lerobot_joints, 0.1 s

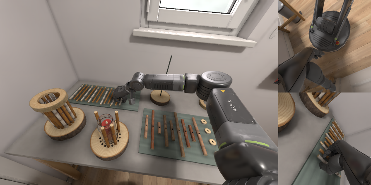R joints 103 42 -104 94 84 -39 -11, 596 -136 808, 23 -12 -97, 47 88 0, 7, tips 15 31 124, 15 62 126, 6 43 74, -10 40 66, -21 39 60. L joints 12 62 -43 138 51 -85 -54, 220 262 639, 16 45 -88, 38 79 48, 96, tips 15 12 123, 21 -106 124, 4 -106 125, -13 -107 122, -28 -104 102. Torso joints 181. Base. Head -24 32. Camera 158 -36 1271, 67 -35 -65, -40 -91 7
{"right_j1.pos": 103.1, "right_j2.pos": 42.3, "right_j3.pos": -104.1, "right_j4.pos": 93.9, "right_j5.pos": 83.7, "right_j6.pos": -39.2, "right_j7.pos": -11.3, "right_grip.pos": 7, "right_thumb_x.pos": 14.9, "right_thumb_y.pos": 31.0, "right_thumb_z.pos": 124.2, "right_index_x.pos": 15.5, "right_index_y.pos": 62.4, "right_index_z.pos": 125.6, "right_middle_x.pos": 6.4, "right_middle_y.pos": 43.2, "right_middle_z.pos": 74.2, "right_ring_x.pos": -10.0, "right_ring_y.pos": 40.4, "right_ring_z.pos": 66.2, "right_little_x.pos": -21.1, "right_little_y.pos": 38.8, "right_little_z.pos": 60.0, "left_j1.pos": 12.0, "left_j2.pos": 61.8, "left_j3.pos": -42.9, "left_j4.pos": 137.5, "left_j5.pos": 50.6, "left_j6.pos": -85.1, "left_j7.pos": -54.2, "left_grip.pos": 100, "left_thumb_x.pos": 15.1, "left_thumb_y.pos": 12.0, "left_thumb_z.pos": 123.1, "left_index_x.pos": 21.1, "left_index_y.pos": -105.7, "left_index_z.pos": 124.2, "left_middle_x.pos": 4.0, "left_middle_y.pos": -106.2, "left_middle_z.pos": 125.3, "left_ring_x.pos": -12.5, "left_ring_y.pos": -106.9, "left_ring_z.pos": 121.5, "left_little_x.pos": -28.1, "left_little_y.pos": -104.4, "left_little_z.pos": 102.2, "t1.pos": 180.6, "forward.pos": 0.0, "left.pos": 0.0, "turn_left.pos": 0.0, "pan.pos": -24.2, "tilt.pos": 32.0}

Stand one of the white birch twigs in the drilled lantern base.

{"right_j1.pos": 103.1, "right_j2.pos": 42.2, "right_j3.pos": -104.1, "right_j4.pos": 93.7, "right_j5.pos": 83.7, "right_j6.pos": -39.3, "right_j7.pos": -11.4, "right_grip.pos": 3, "right_thumb_x.pos": 14.9, "right_thumb_y.pos": 34.0, "right_thumb_z.pos": 124.2, "right_index_x.pos": 15.5, "right_index_y.pos": 57.4, "right_index_z.pos": 125.7, "right_middle_x.pos": 6.4, "right_middle_y.pos": 43.2, "right_middle_z.pos": 74.1, "right_ring_x.pos": -10.0, "right_ring_y.pos": 40.5, "right_ring_z.pos": 66.2, "right_little_x.pos": -20.9, "right_little_y.pos": 39.2, "right_little_z.pos": 59.5, "left_j1.pos": 12.0, "left_j2.pos": 61.8, "left_j3.pos": -42.9, "left_j4.pos": 137.5, "left_j5.pos": 50.6, "left_j6.pos": -85.1, "left_j7.pos": -54.2, "left_grip.pos": 100, "left_thumb_x.pos": 15.1, "left_thumb_y.pos": 12.0, "left_thumb_z.pos": 123.1, "left_index_x.pos": 21.1, "left_index_y.pos": -105.6, "left_index_z.pos": 124.2, "left_middle_x.pos": 4.0, "left_middle_y.pos": -106.2, "left_middle_z.pos": 125.3, "left_ring_x.pos": -12.5, "left_ring_y.pos": -106.9, "left_ring_z.pos": 121.5, "left_little_x.pos": -28.1, "left_little_y.pos": -104.4, "left_little_z.pos": 102.2, "t1.pos": 180.6, "forward.pos": -0.1, "left.pos": 0.1, "turn_left.pos": 0.0, "pan.pos": -24.2, "tilt.pos": 32.0}
